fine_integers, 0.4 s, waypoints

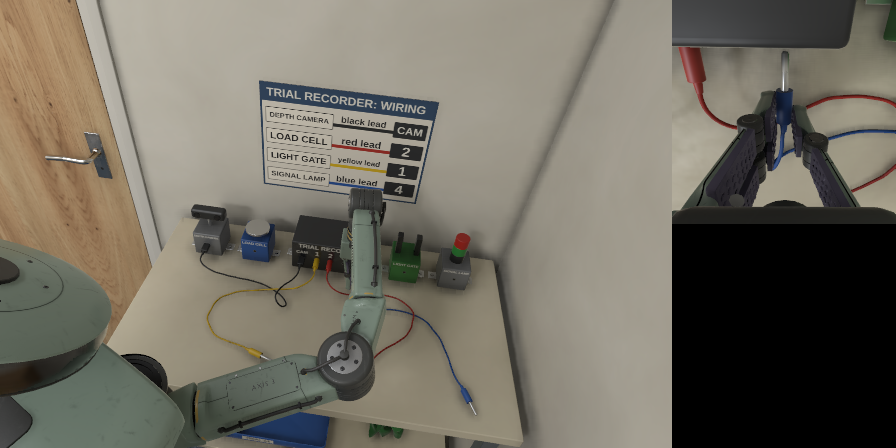R 794 -90 52, 0 0 -100, 44 -90 0, 12. Base. Camera 77 -431 933, 65 37 -66, 54 -84 7
79406,-8988,5225,-30579,-7037,17,1242,0,0,0

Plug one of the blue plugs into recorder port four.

80372,-8547,5264,-30581,-7033,4,48,23,6,4
